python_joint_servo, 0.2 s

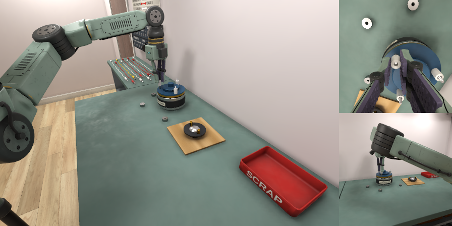R joints -52 112 85 80 69 98 -123, 781 86 135, 0 0 -100, 100 3 0, 14. Torso joints 584. Base. Camera 319 -465 403, 58 61 -54, 71 -70 -4
arm.servo_j([-0.905, 1.952, 1.490, 1.401, 1.202, 1.708, -2.141])
arm.gripper.move(0.014)
torso.move(0.584)
base.move(0.000, 0.000, 0.000)

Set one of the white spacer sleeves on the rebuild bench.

arm.servo_j([-0.896, 1.986, 1.470, 1.352, 1.178, 1.751, -2.118])
arm.gripper.move(0.009)
